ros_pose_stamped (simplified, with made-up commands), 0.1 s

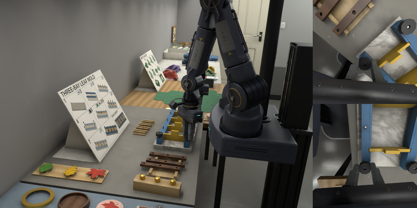R 252 -255 69, 0 0 -100, 100 8 0, 28. L 260 125 69, 0 0 -100, 64 -77 0, 28. Base. Camera 191 1263 570, 17 -94 -31, -98 -19 3
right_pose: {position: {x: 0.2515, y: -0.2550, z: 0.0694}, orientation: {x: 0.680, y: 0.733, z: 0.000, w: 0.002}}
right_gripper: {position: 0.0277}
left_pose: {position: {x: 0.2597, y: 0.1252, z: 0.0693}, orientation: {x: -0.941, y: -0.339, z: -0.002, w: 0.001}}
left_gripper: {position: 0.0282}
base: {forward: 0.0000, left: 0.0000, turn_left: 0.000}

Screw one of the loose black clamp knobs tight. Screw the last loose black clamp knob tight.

right_pose: {position: {x: 0.2518, y: -0.2548, z: 0.0688}, orientation: {x: 0.842, y: 0.540, z: -0.001, w: 0.001}}
right_gripper: {position: 0.0000}
left_pose: {position: {x: 0.2599, y: 0.1255, z: 0.0688}, orientation: {x: -0.997, y: -0.080, z: -0.002, w: 0.000}}
left_gripper: {position: 0.0000}
base: {forward: -0.0001, left: -0.0001, turn_left: 0.000}
